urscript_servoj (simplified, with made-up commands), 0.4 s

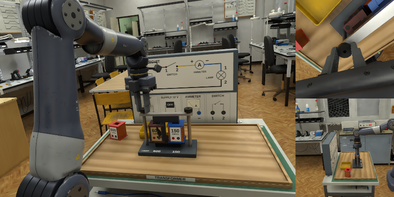R joints 4 20 79 0 80 -167, 486 -27 1037, 0 0 -100, -29 -96 0, 27. Torso joints 440. Camera -216 -352 1294, 88 38 -27, 37 -92 -10
servoj([0.0640, 0.3554, 1.3831, -0.0016, 1.3981, -2.9107])
rq_move(191)
set_torso([0.440])

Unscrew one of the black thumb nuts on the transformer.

servoj([0.0651, 0.3565, 1.3801, -0.0009, 1.4015, -2.8623])
rq_move(157)
